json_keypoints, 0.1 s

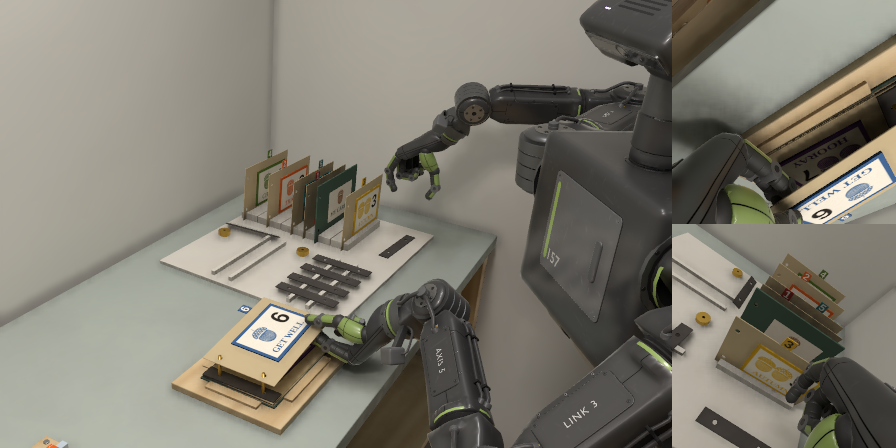R 154 -543 985, 0 8 -100, 74 -67 -6, 42, tips 14 7 119, 15 86 120, 6 43 74, -10 40 66, -21 39 60. L 406 -174 917, 80 -61 3, 7 13 99, 0, tips 15 -38 125, 25 -52 126, 7 -53 126, -10 -43 57, -22 -41 52. Base. Camera 567 738 1528, -18 -89 -42, -98 17 7
{"right": {"points": [154.2, -553.2, 1104.4, 130.9, -522.3, 986.7, 176.9, -564.3, 983.0], "thumb": [13.8, 7.4, 118.9], "index": [15.1, 86.4, 119.7], "middle": [6.1, 43.3, 74.3], "ring": [-9.9, 40.1, 66.2], "little": [-21.4, 38.9, 59.6]}, "left": {"points": [311.0, -101.3, 913.2, 407.1, -172.7, 926.6, 405.8, -175.4, 906.8], "thumb": [15.3, -38.1, 124.6], "index": [24.5, -52.5, 126.1], "middle": [6.7, -53.5, 125.6], "ring": [-9.7, -42.7, 57.5], "little": [-21.9, -41.2, 52.3]}, "base": [0.0, 0.0, 0.000]}

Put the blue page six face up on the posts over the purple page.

{"right": {"points": [153.9, -553.4, 1104.5, 137.0, -528.0, 986.2, 170.5, -558.6, 983.6], "thumb": [15.9, 19.3, 106.1], "index": [16.1, 74.2, 107.1], "middle": [6.8, 43.3, 74.5], "ring": [-10.0, 40.2, 66.7], "little": [-20.7, 39.0, 59.6]}, "left": {"points": [311.6, -100.5, 913.5, 408.2, -171.2, 926.2, 406.1, -174.8, 906.7], "thumb": [16.9, -47.2, 121.7], "index": [23.2, -47.3, 124.0], "middle": [6.3, -50.3, 124.2], "little": [-21.1, -40.5, 51.7]}}
